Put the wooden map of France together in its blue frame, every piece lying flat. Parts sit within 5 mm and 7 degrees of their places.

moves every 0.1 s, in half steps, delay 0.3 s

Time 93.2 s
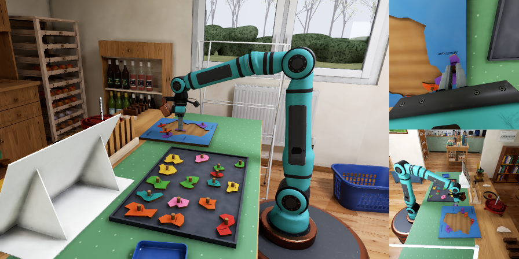C519 R484611575500600499493499400010

R490498633502506500500
R490500634502506500500
R491498632502506500500
R490498630502508500500
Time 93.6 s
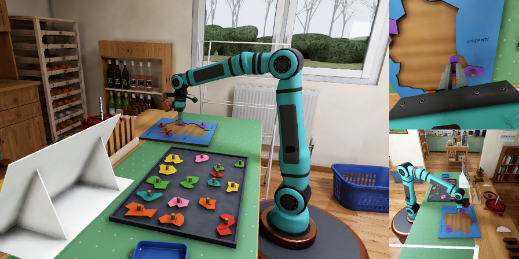C519 R482611599500600499489499401010

R491498630502508500500
R490500629502508500500
R492502619502506500500
R493504603502506500500
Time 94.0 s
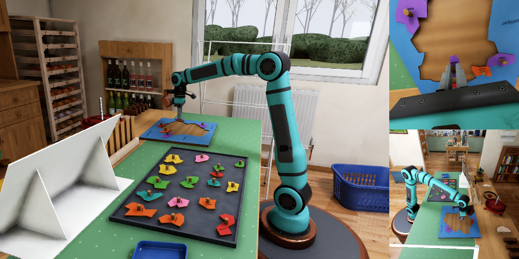C519 R480611622500600499485499401010

R496506578
R497510558502504502500
R499514535
R500514518500502500500
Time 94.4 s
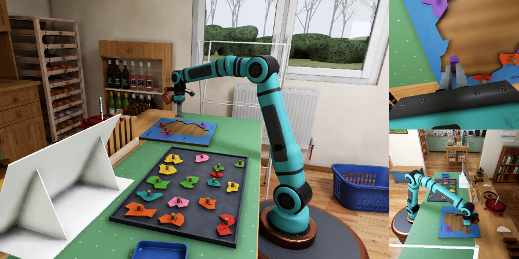C519 R479612642500600500481500402010

R499514506
R500510502
R502506500
hold
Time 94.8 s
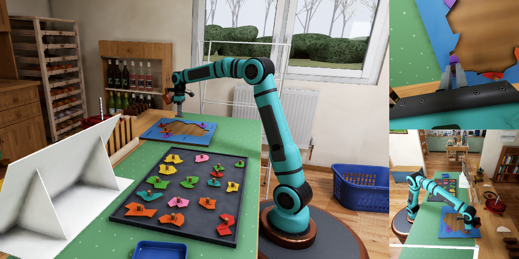C519 R478615649500600500480500402010

R502498498
hold
hold
R502496498
hold
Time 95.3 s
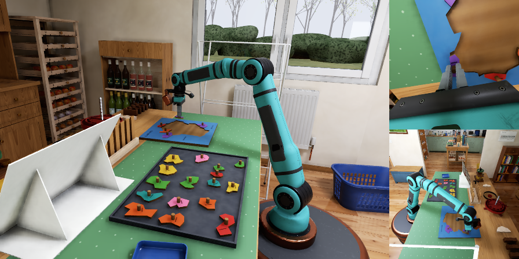C519 R478617649500600500479500402010

R501496496
R501496494
hold
hold
R502496498
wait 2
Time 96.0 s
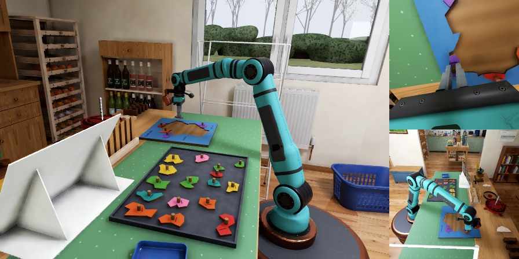C519 R478616649500600500479500402010

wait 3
R504506497
R504516497
R504524499500502500500
R502522500
R502516500
R502512498
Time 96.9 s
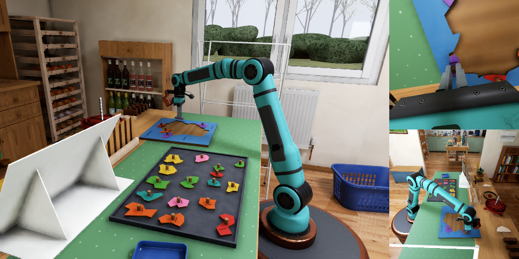C519 R478618649500600500479500402010

R502510498
R502510498
R502508500
R500506502
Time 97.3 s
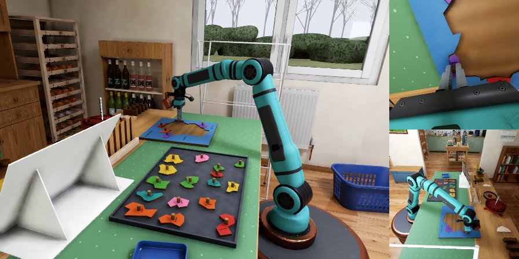C519 R479622649500600500479500402010

hold
R500500502
hold
hold
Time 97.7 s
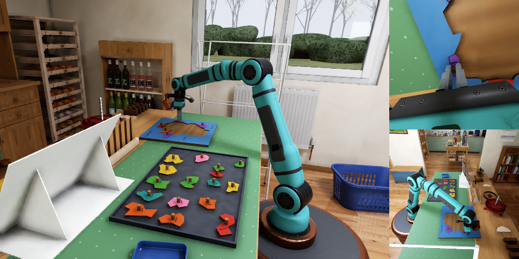C519 R478624649500600500479500402010

hold
R502498498500500500514
hold
hold
hold
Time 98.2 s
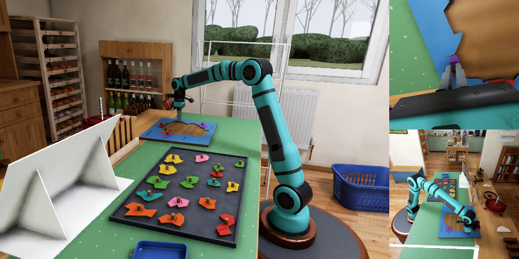C519 R478624649500600500479500402010

R502494498
R502490498
R502484498
R503470495
R504456491
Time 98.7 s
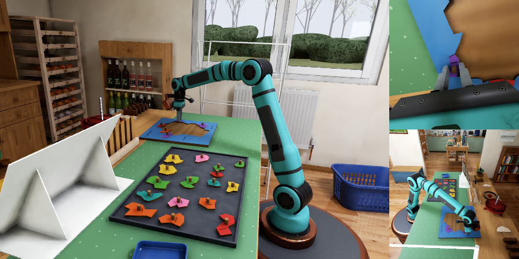C519 R478624649501600500479500402024

R509448476
R515450458
R523458429
R531466407
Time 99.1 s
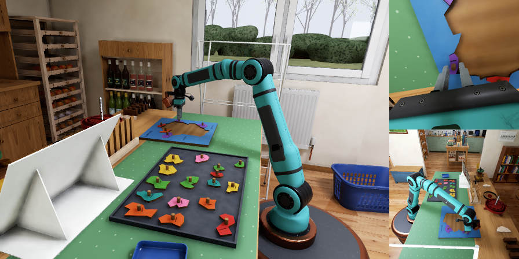C519 R479619649501600500479500402024

R537474387500502500500
R539482381
R541490378
R542494376
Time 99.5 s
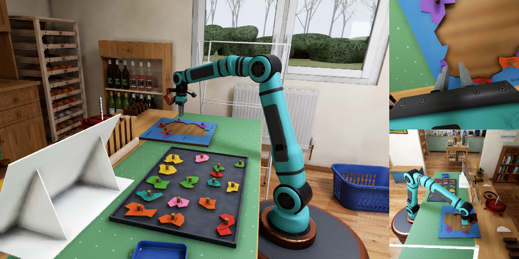C519 R483613636500600500479500402024

R541496376
R541496376500502500500
R541498376
R541498378
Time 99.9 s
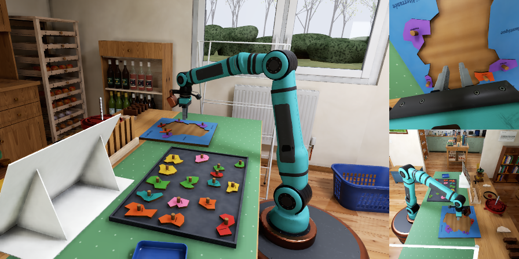C519 R490611615500600500478500403024

R543496377
R543496377
R542496375498502500500
R540498375
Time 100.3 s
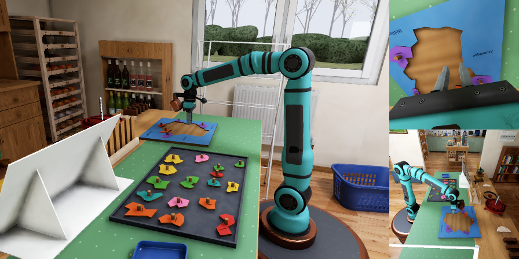C519 R497611594500600500477501403024

R540498377
R542498376
R542498376
R542496376
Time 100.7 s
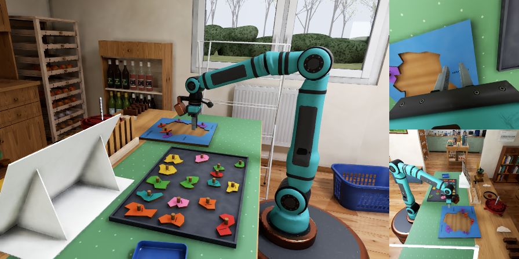C519 R504611572500600500476500403024

R540496379500502500500
R542496378
R541498376
R541498376
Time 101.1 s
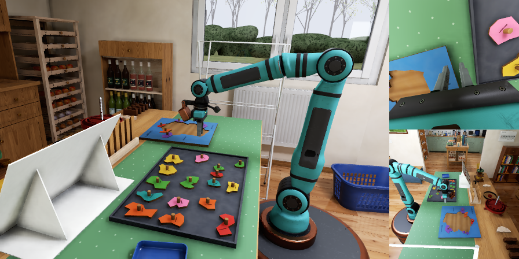C519 R511611551500600500476500403024

R541498376498502500500
R541498378
R541498378
R539498380
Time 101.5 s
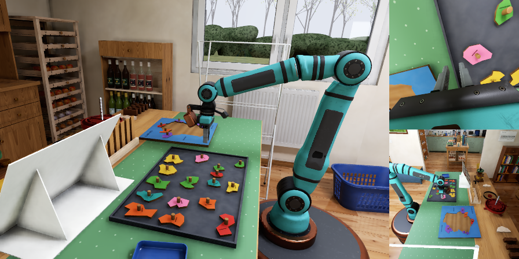C519 R518611529500600501475501403024

R537500389
R532504401498502501500
R527508423
R519512441
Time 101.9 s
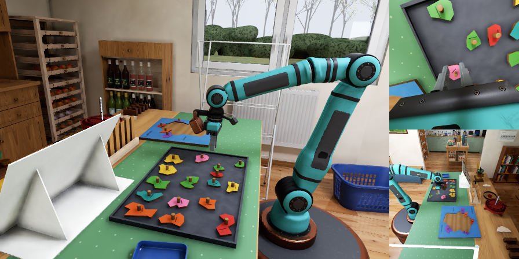C519 R525611508500600501474501403024

R511514464
R506516478
R504516491
R503512497
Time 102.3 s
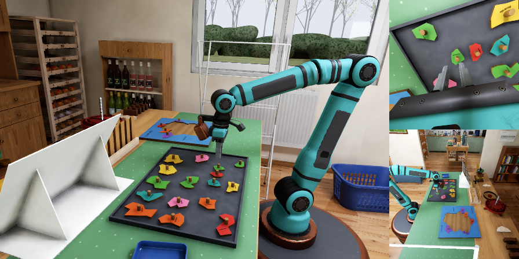C519 R529613495500600501474501404024

R502506499
hold
hold
hold
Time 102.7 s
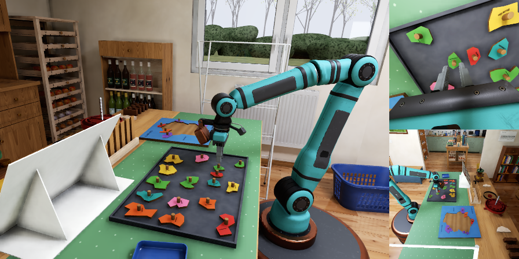C519 R530616493500600500474500404024

hold
R501500502
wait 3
R502510499
R502524499
R500532500
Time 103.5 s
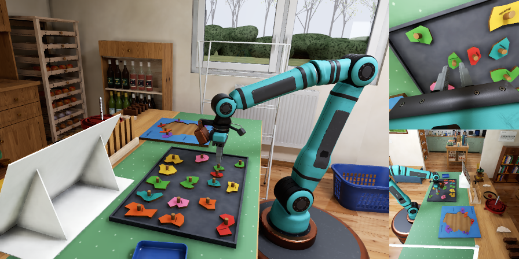C519 R529616494500600500474500404024

R502532499
R502526501
R502520501
hold
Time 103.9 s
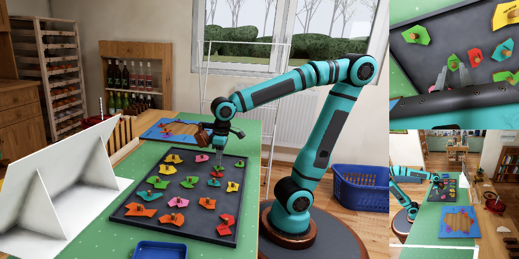C519 R529621494500600500474500404024

R502504499
hold
hold
R502498499500500500476
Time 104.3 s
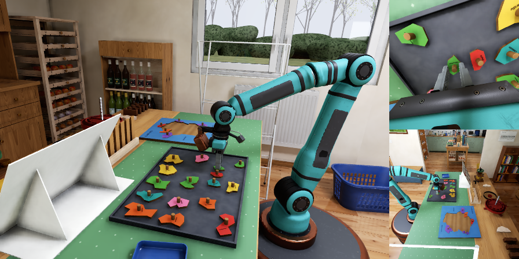C519 R529624494500600500474500404024

hold
hold
hold
R502496499
R502490499
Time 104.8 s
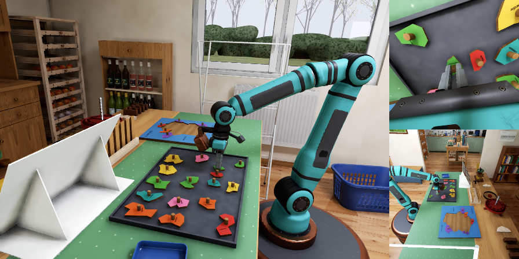C519 R529624494500600500474500404010

R501478502
R499464504
R494454514
R485450527
R472456549
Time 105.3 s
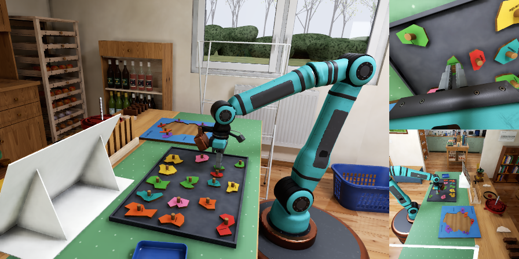C519 R529623494500600500474500404010

R457464572500498500500
R447474593
R438482608
R434490617502498499500
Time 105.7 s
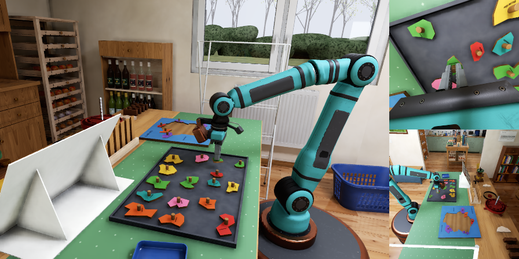C519 R527615498500600500474500404010

R432494619
R432496619502498501500
R432498619502498501500
R432500621502498501500
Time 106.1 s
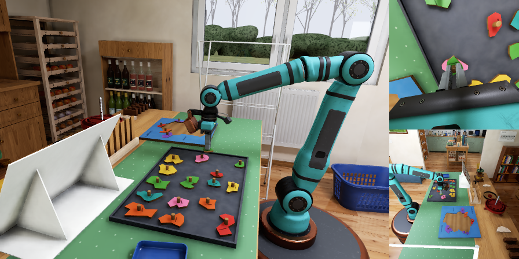C519 R517612515500600499475499403010

R432500621
R431500620
R432498618502498500500
R432498618
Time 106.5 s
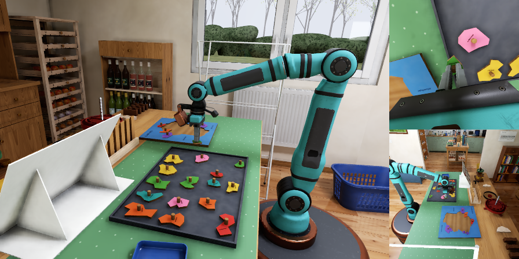C519 R504611536500600499476499403010

R432498618
R432500619500498502500
R432500619
R432500619502498501500
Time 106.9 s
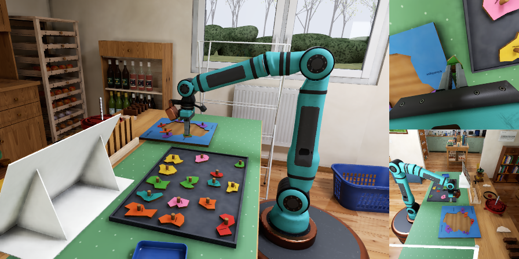C519 R492611557501600500477500403010

R431498619502498500500
R430498617
R432498618
R437500611502498502500
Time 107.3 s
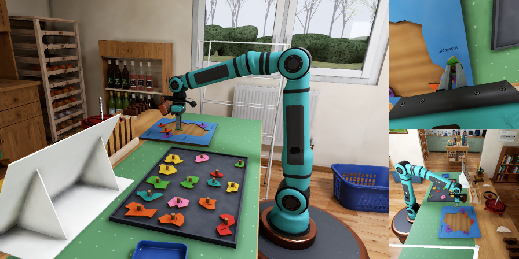C519 R480611578500600499477499403010

R444502597
R454506578502498502500
R466510559
R478512540500498500500
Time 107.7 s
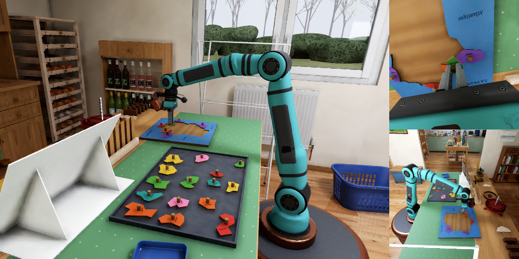C519 R468612599500600499478500402010

R487514523
R494514509
R498512502
R500508500
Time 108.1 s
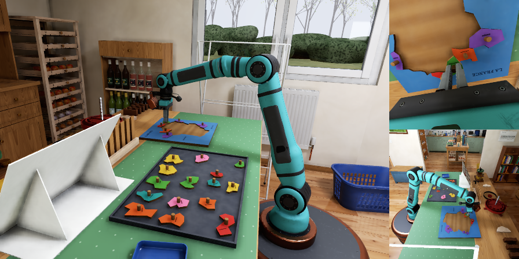C519 R461614611500600500479500402010

hold
R502500498
hold
hold
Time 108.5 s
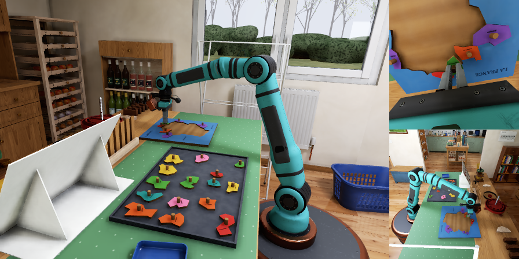C519 R460616612500600500480500402010

hold
hold
hold
R501496496
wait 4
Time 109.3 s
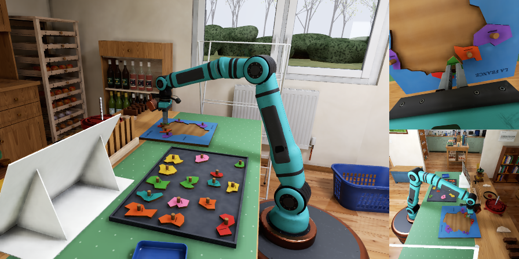C519 R460617612500600500480500402010

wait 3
R502506498
R502516498500502500500
R502524498
R502524500
R502518500
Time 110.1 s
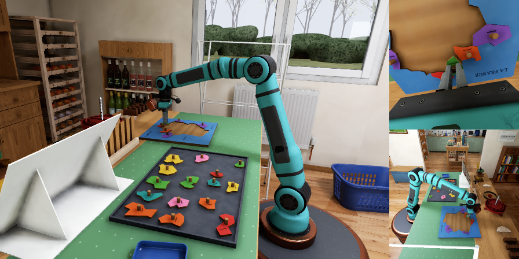C519 R460617612500600500480500402010

R502512500
R502508498
R502508498
R499508496
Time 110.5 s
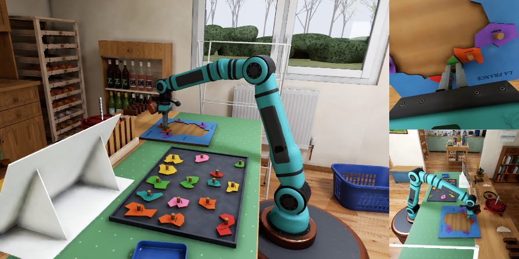C519 R460621612500600500479500402010

R499506496
R499504496
hold
hold
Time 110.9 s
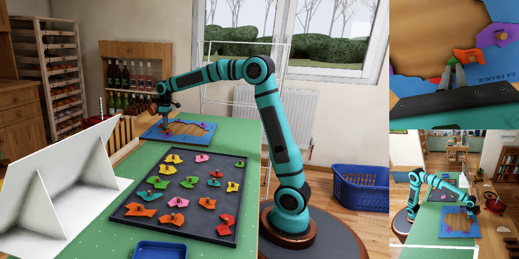C519 R460623612500600500479500402010

hold
R502498498500500500514
hold
hold
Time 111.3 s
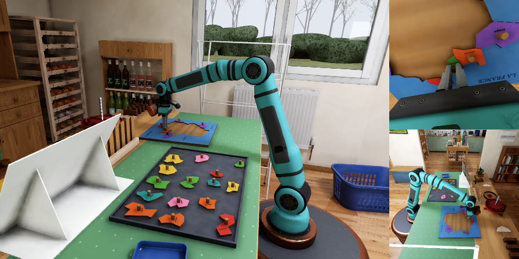C519 R460624612500600500479500402010

hold
R502494498
R502488498
R501476496
R503462493
